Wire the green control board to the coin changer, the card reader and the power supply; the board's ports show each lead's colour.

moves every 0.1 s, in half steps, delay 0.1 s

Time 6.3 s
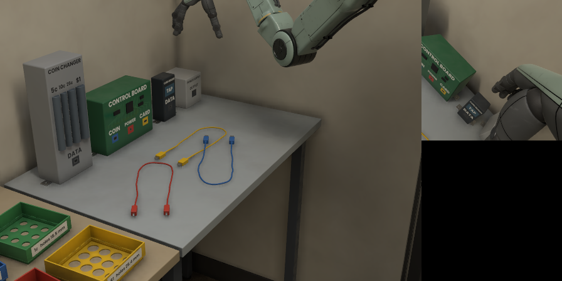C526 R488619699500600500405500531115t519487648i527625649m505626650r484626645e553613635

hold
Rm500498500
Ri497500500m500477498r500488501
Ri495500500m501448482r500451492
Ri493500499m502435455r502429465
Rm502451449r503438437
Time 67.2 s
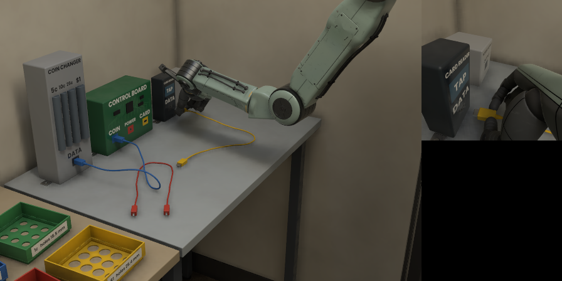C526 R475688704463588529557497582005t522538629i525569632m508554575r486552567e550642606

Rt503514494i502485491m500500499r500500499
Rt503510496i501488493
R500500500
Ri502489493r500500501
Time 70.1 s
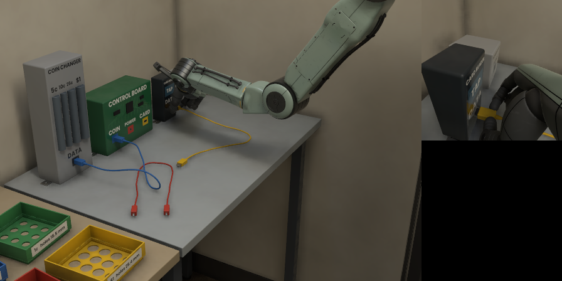C526 R471687707461587529556497583005t522538629i525569632m508554575r486552567e546639609

R488500505498498502500
R486500505
R486500505
R486500505
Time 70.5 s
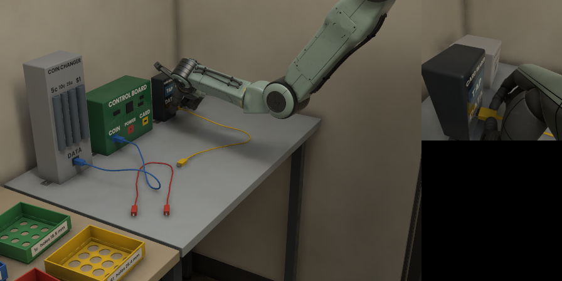C526 R470687707460587528555498583005t522538629i525569632m508554575r486552567e546639609

R486500505
R486500503498500500500
R486500503
R486500505
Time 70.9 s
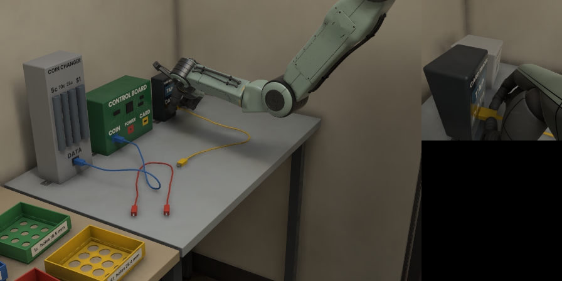C526 R469687708460587528556499583005t522538629i525569632m508554575r486552567e544638610

R484500505500500502500
R482500507
Rt503522489i504478486
R480500507498498500500
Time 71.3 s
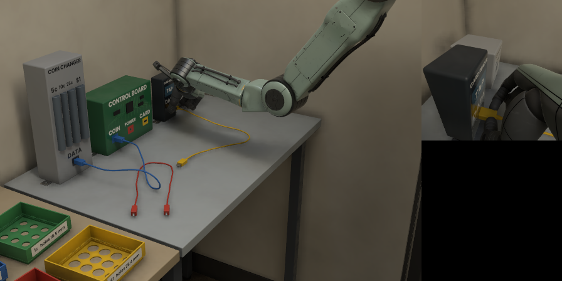C526 R469687708459587528556500583005t521538629i525569632m508554575r486552567e544638610

hold
R480500507
R480500507
hold
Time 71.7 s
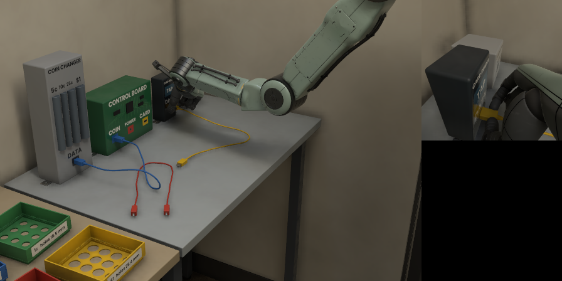C526 R468687708460587527556500583005t519539628i525570632m508554575r486552567e544637611

hold
R484500507
R486500505
R490500505
hold
